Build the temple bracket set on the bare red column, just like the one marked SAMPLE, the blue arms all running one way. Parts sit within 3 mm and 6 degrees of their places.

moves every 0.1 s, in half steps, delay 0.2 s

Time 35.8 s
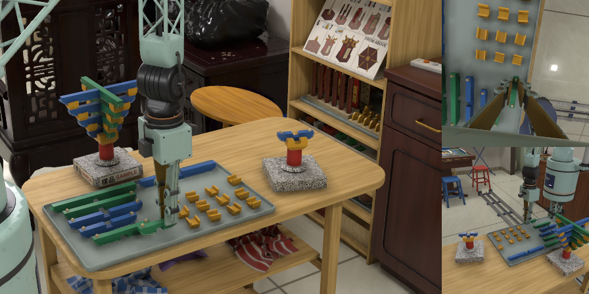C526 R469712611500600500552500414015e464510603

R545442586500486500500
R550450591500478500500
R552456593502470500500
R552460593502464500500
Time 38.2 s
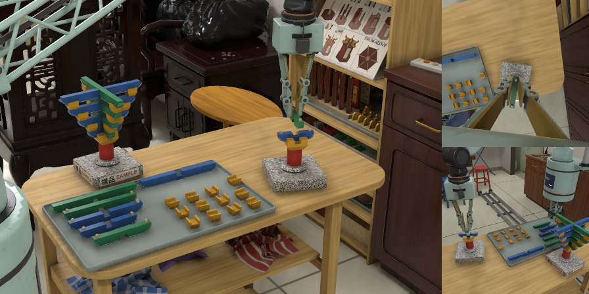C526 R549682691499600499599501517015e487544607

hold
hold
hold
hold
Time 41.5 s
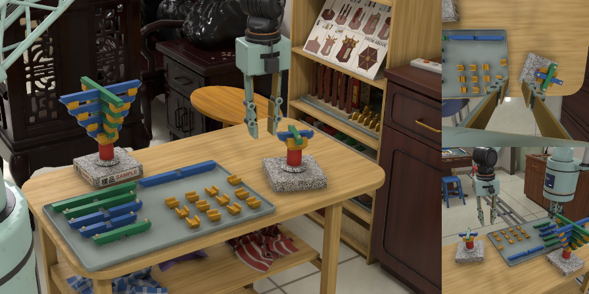C526 R525686666502600502592498540040e477515599

R468592467496480502500
R482588482496484502500
R493576491498490502500
R498554496
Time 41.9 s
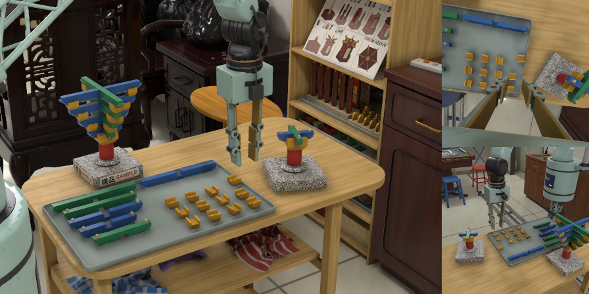C526 R514704655501600501583499556040e478522603

R500536500500498500500
R500518502
hold
R500502500
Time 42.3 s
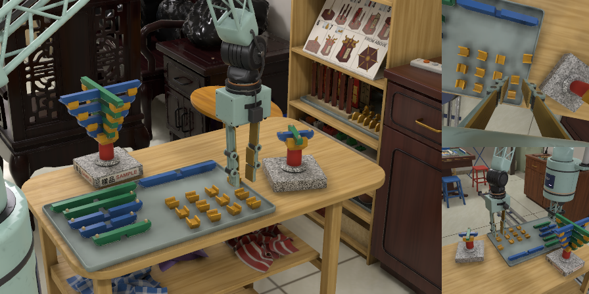C526 R513715654500600500581500559040e479529605

hold
hold
hold
hold
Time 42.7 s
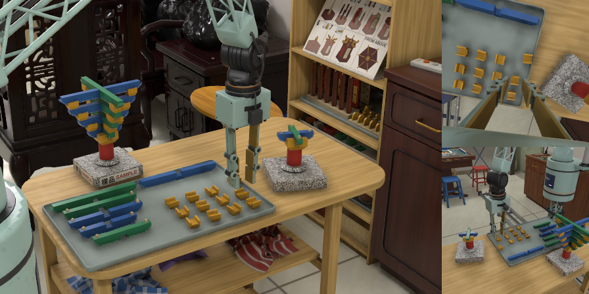C526 R513715654500600500581500559040e479529605

hold
R500508500
R498520500
R498534498
R500538500
R500532500
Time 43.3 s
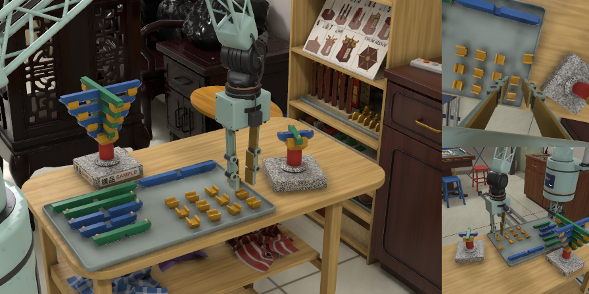C526 R513718654500600500581500559040e480532606

R500522500
hold
hold
hold
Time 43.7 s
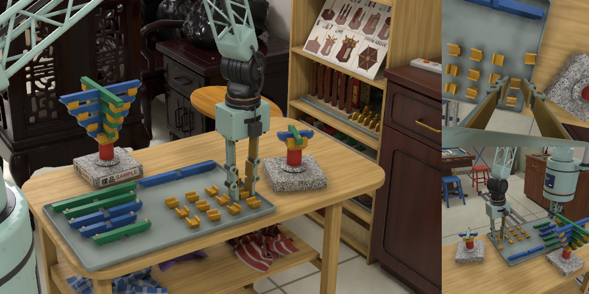C526 R513724654500600500581500559040e481536608

R500500500500500500460
hold
hold
hold
hold
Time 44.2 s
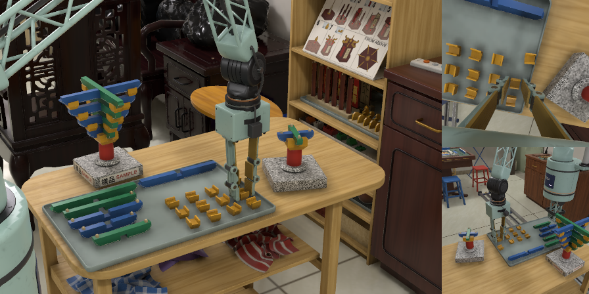C526 R513724654500600500581500559027e481536608

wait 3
R500488500
R500472500
R507446507500504500500
R516430516500508500500
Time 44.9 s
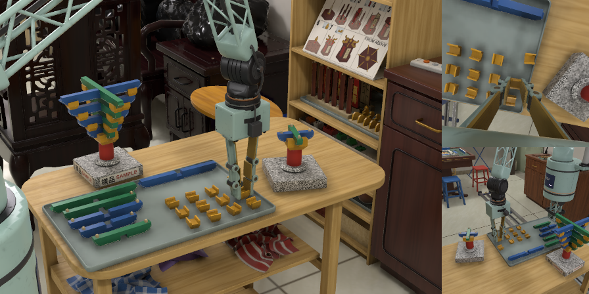C526 R513722654500600500581500559027e481535607

R529416531498514502500
R538412540498520502500
R545410548498524502500
R547412549500526500500
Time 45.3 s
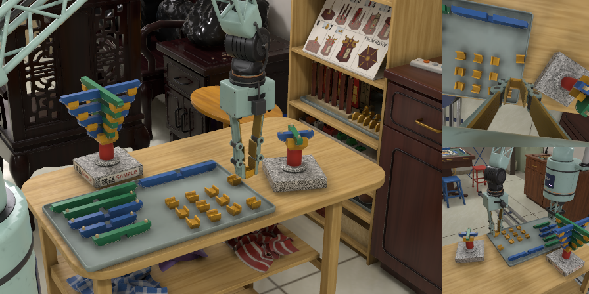C526 R518705660500600500586500550027e479524603

R550414551500526500500
R550416551500526498500
R550416551500526498500
R547420549500524498500
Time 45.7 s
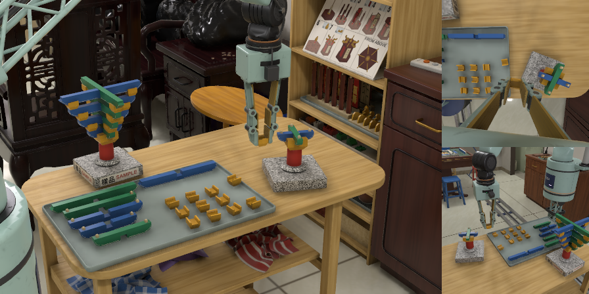C526 R528686670499600500594501533027e479520601

R543434546502520500500
R538448540502516500500
R529472531
R523492524
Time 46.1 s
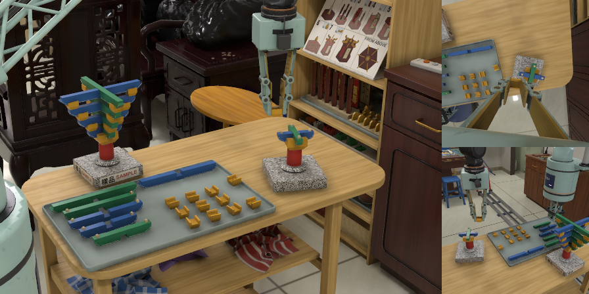C526 R537671679499600500598501519027e480521600

R511512513502502498500
R505518506
R500514500
hold
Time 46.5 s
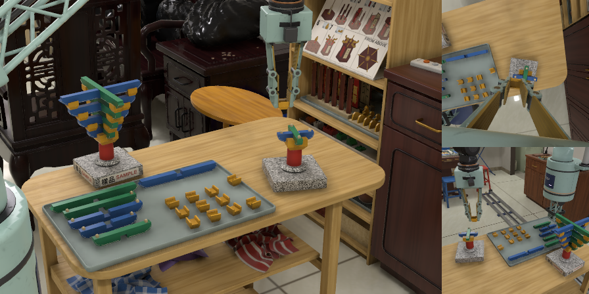C526 R540672682500600500599500517027e482525601

hold
hold
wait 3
R500512500
R500528500
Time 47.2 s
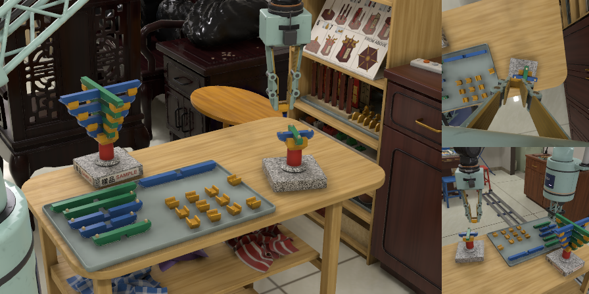C526 R540672682500600500599500517027e482525601

R500548500
R500558500
R500556500
R500546500
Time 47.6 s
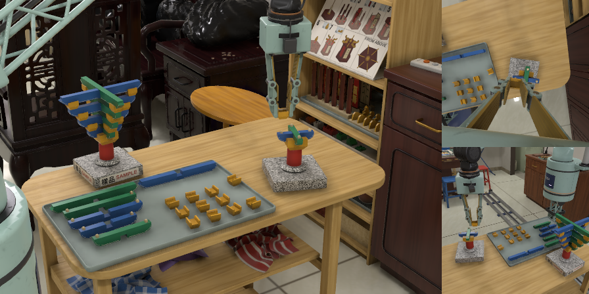C526 R540681682500600500599500517027e483530603

R498530500
R500522500
R500510500
hold
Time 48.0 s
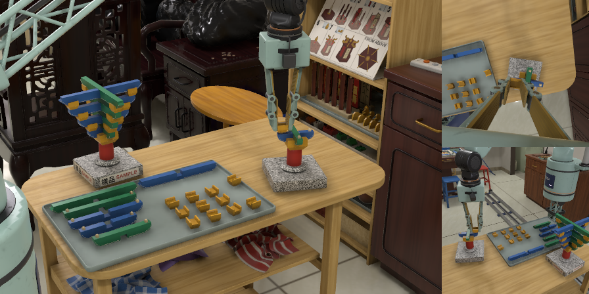C526 R540688682500600500599500517027e484534605

hold
hold
R500500500500500500510
R500500500500500500508
hold
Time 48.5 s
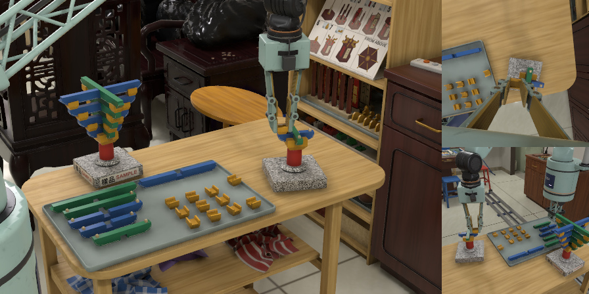C526 R540689682500600500599500517027e484535605

hold
hold
hold
R500498500
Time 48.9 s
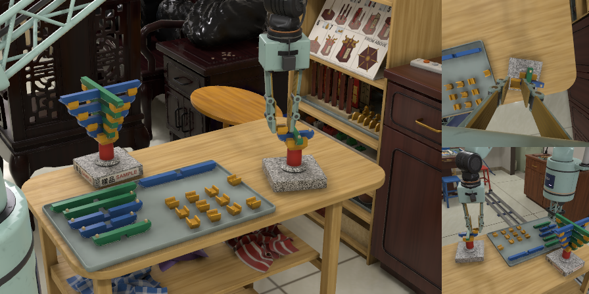C526 R540689682500600500599500517035e484535605

R500488500
R498476500
R494456499500498500500
R485444495498496500500
R463450490498490500500
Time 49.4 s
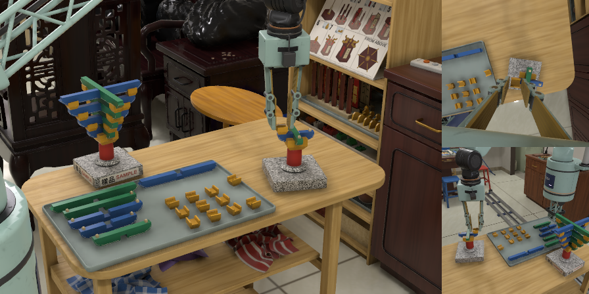C526 R540684682500600500599500517035e483531604

R440472484500482500500
R419502478500476500500
R409524473498474502500
R411548477496472502500
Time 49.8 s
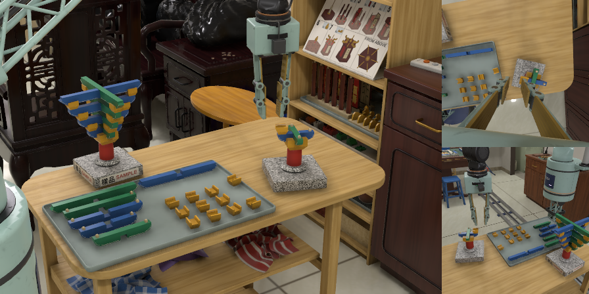C526 R531677680501600501597499526035e478522602

R424568480496470502500
R442584484498470502500
R458594486498472502500
R475596491500474502500
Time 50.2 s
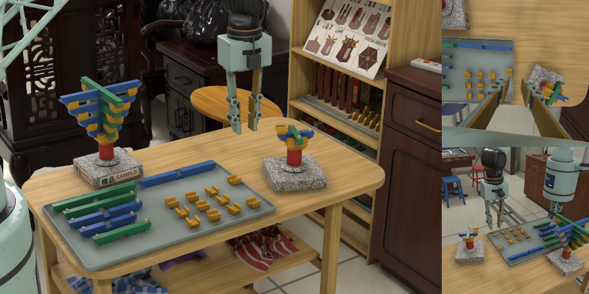C526 R512691675501600500588499548035e470520606

R486588497500478502500
R492572499500486502500
R496558498502494500500
R500538500502498500500
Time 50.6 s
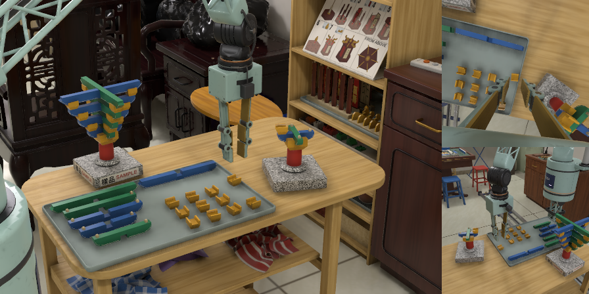C526 R508708674500600499579501561035e471529611

R500522500
R500510502
hold
hold
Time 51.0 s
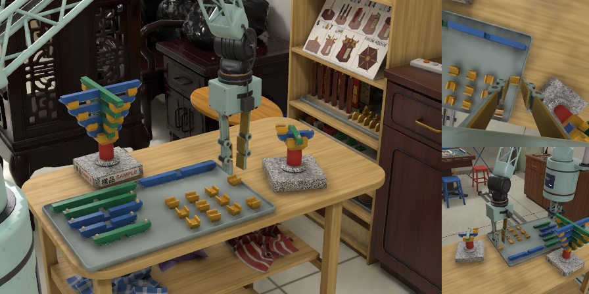C526 R508715674499600499578501562035e472536613

hold
hold
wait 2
R500508500
R500516500
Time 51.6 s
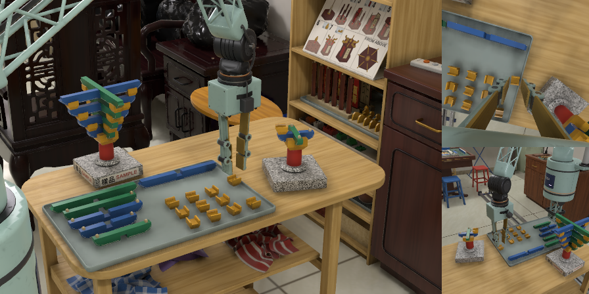C526 R508715674500600500578500562035e472536613

R500528498
R500532498
R500528500
R500518502
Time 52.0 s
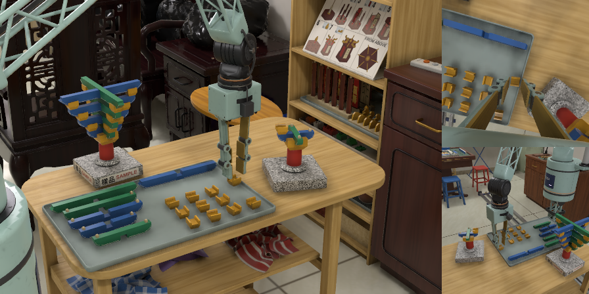C526 R508719674499600499578501562035e473539614

R500506500
hold
hold
R500500500500500500464
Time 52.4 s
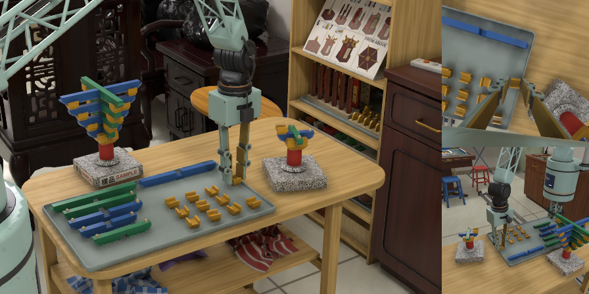C526 R508722674500600500578501562035e473542615

hold
hold
hold
hold
hold
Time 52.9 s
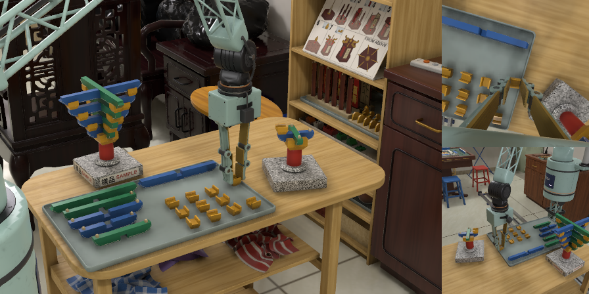C526 R508722674500600500578500562027e473542615

hold
hold
R500486500
R500468500
R502438500500502500500
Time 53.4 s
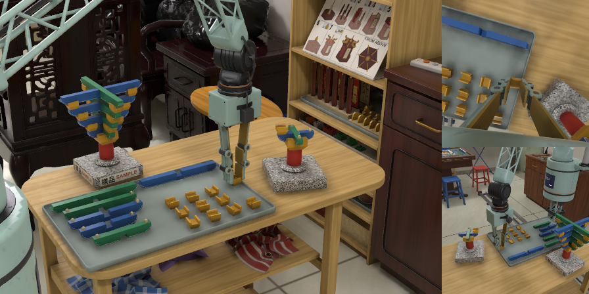C526 R508722674500600500578501562027e473541615

R504414502500506500500
R508396501498512500500
R517388504498518500500
R529388507498522502500
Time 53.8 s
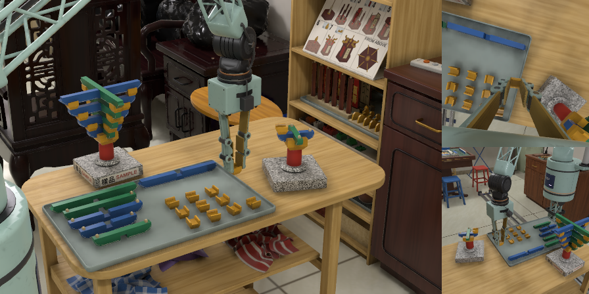C526 R509711674500600501580499560027e472532612

R539390510498522502500
R554400515498522502500
R570410517498522502500
R587426521498522500500
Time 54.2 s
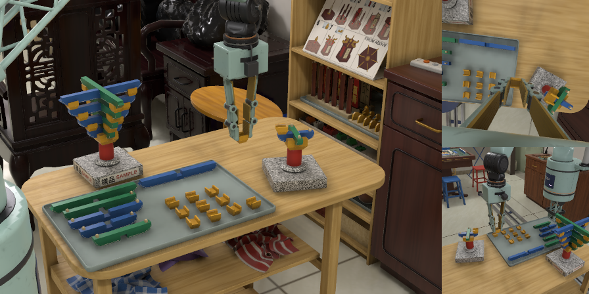C526 R515685675500600501588499547027e471516603

R599444524498522500500
R607462527500524500500
R611472527502522498500
R609482525502520498500
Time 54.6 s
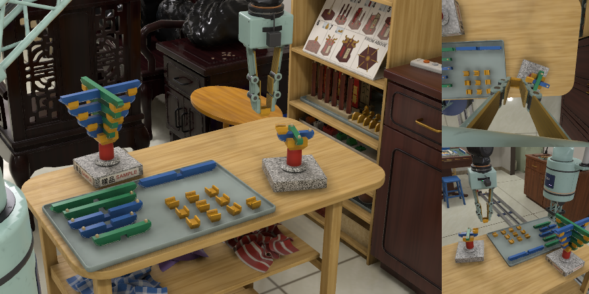C526 R533670680499600499595501532027e479520600

R601492526502518496500
R580508520502512496500
R558518514
R533524507504502496500
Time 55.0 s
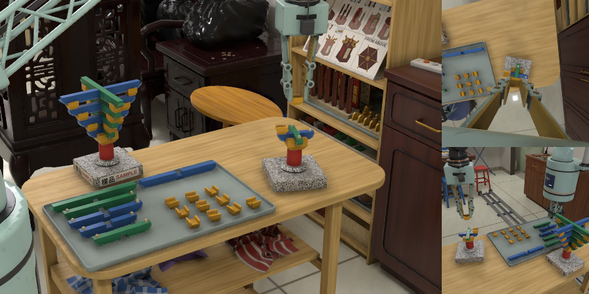C526 R554666684498600499598502518027e490535601

R512522503
R502514502
hold
hold
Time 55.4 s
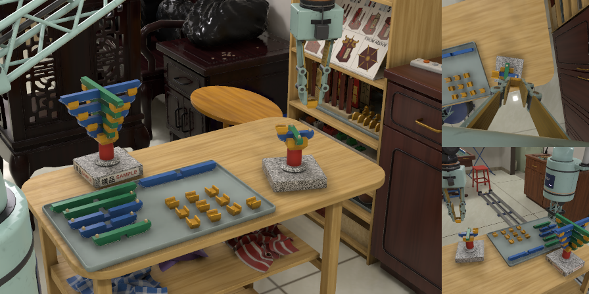C526 R560670686499600500599501517027e492540601

hold
hold
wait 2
R500514498
R500530498
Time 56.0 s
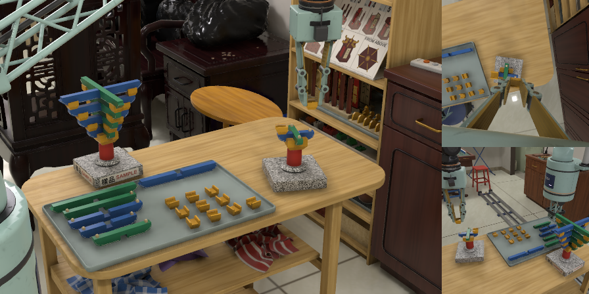C526 R560671686500600500599500517027e492539601

R502548500
R502556500
R500556500
R500548500
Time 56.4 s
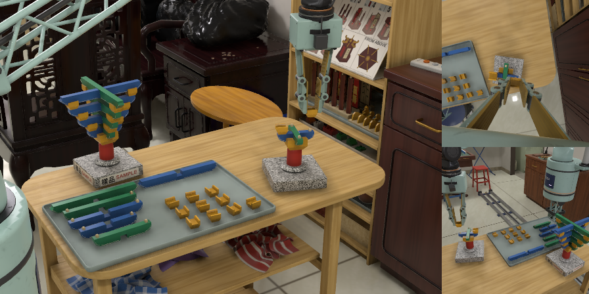C526 R560679686499600500599501517027e493545603

R500530500
R500522500
hold
hold
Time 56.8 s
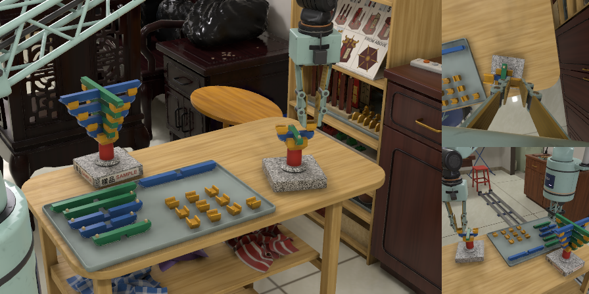C526 R560687686500600500599500517027e494549604

hold
hold
R500500500498500500510
R500500500500500500509
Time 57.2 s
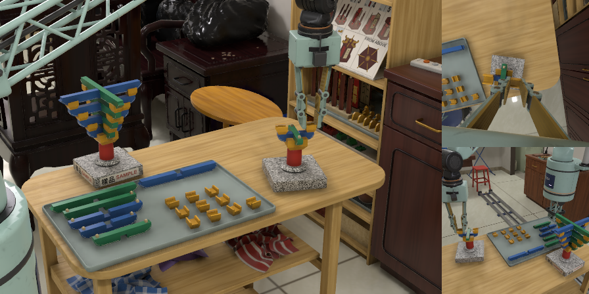C526 R560687686500600500599500517027e494549604

R500502500500500500500
hold
R500498500
R500486500
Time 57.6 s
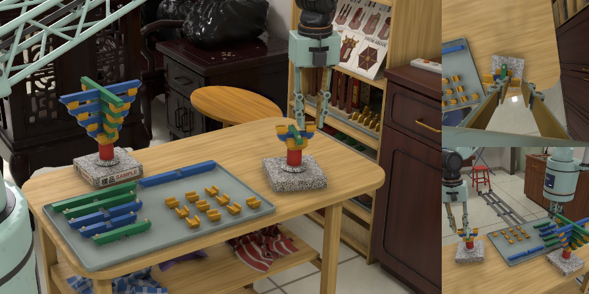C526 R560688686500600500599500517037e494549604

R498472498
R483462488
R461462474500496500503
R435468456500492500500
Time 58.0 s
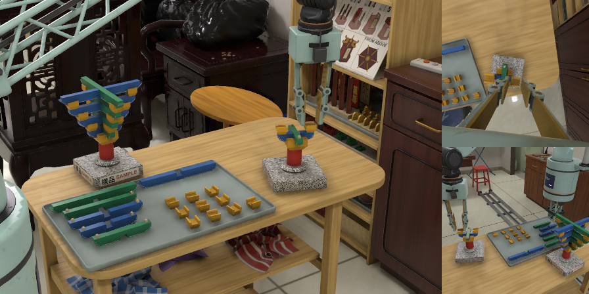C526 R559683685500600500599500517036e493544603

R416482442498488500500
R405498435498484502500
R403510436496482502500
R407526437496484502500
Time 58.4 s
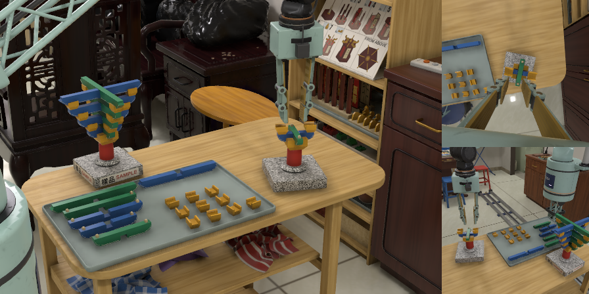C526 R543679674501600502597498525039e484523598

R409538441496484502500
R414552443496484504500
R416560444496484504500
R422570448496484504500
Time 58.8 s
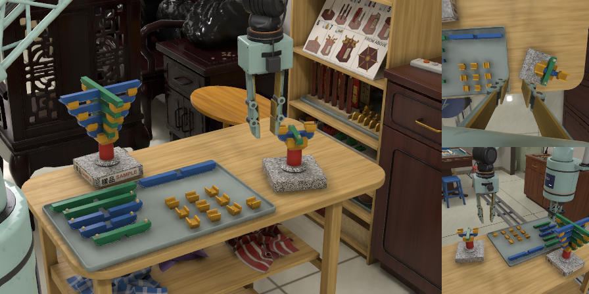C526 R523686661502600502593498536039e477513597

R426572449496484502500
R431574455496484502500
R437574458498486502500
R454568467498490502500
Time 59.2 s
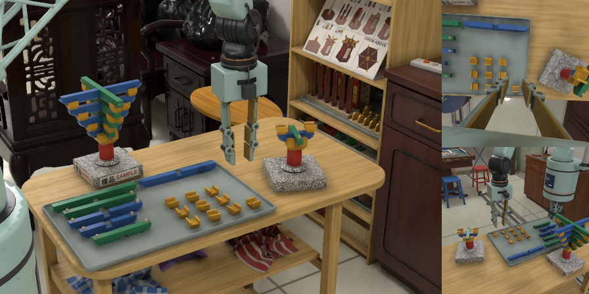C526 R507701651501600501588499547039e474515601

R470558479
R485540491
R494526497
R500512500
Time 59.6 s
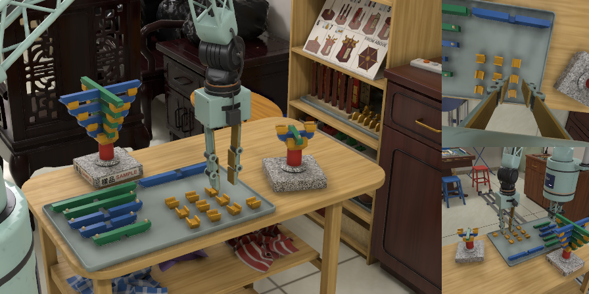C526 R500714646501600500586500551039e473522605

hold
hold
hold
hold
hold
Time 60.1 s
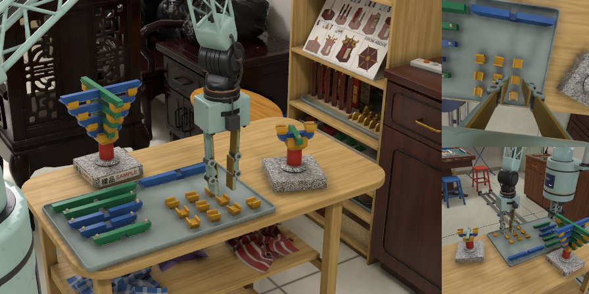C526 R500715646500600500586500551039e474523606

hold
R500510500
R500520500
R500534500
R500538500
R500532502
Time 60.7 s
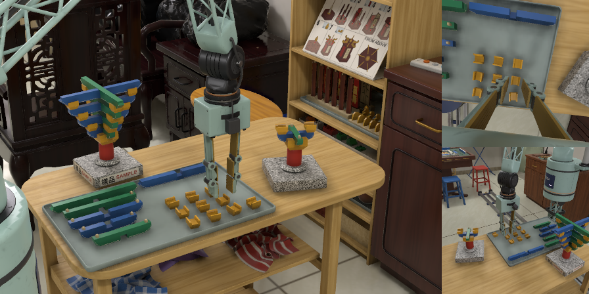C526 R500718646500600500586500551039e474525606

R500520500
R500508500
hold
hold
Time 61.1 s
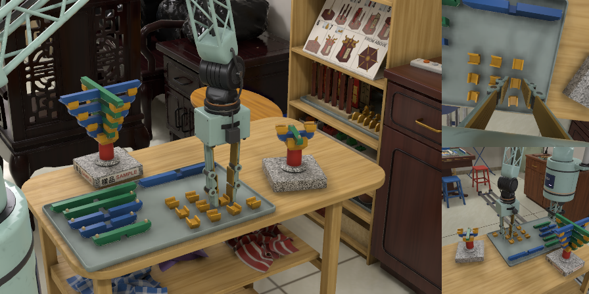C526 R500724646500600500586500551039e476530608

R500498500500500500460
hold
hold
hold
hold
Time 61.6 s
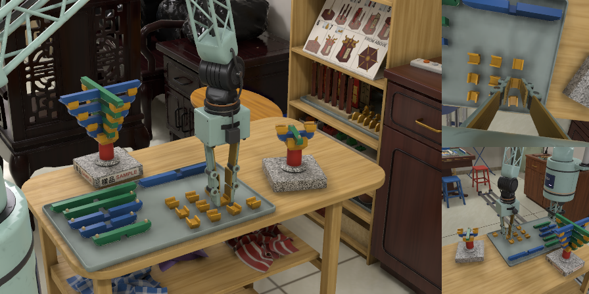C526 R500724646500600500586500551027e476530608

hold
R500488500
R500472500
R502446502
R506426503500502500500
R515406507498508502500
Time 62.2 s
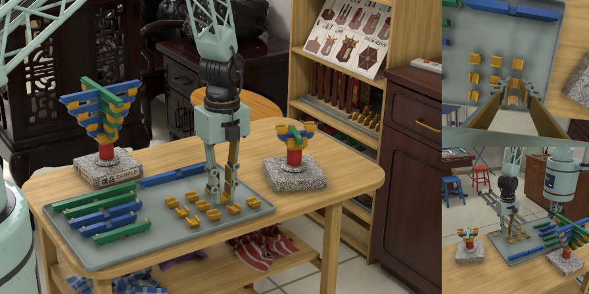C526 R500720646500600500586500551027e475525607

R523398512498512502500
R534400519498514502500
R540404522498514500500
R551408529498514500500
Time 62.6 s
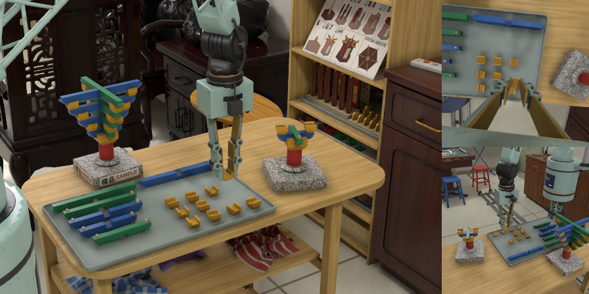C526 R504700648500600501589499546027e472511599

R558412532498514500500
R564416536498516500500
R568424537500516500500
R575432541500514500500
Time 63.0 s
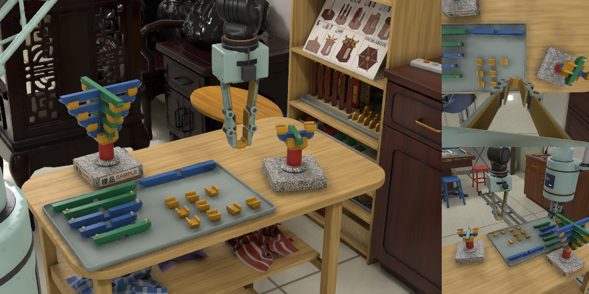C526 R514681654500600500593500536027e473504593

R581442546500514500500
R588460549500514498500
R594478551502514498500
R592498551502514498500
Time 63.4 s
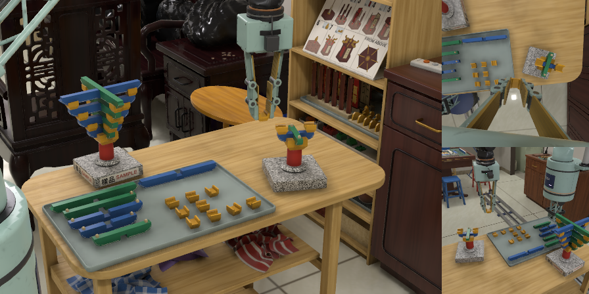C526 R530667663499600499597501526027e478507592

R583512546504512498500
R564528536
R542536522504504496500
R521534512
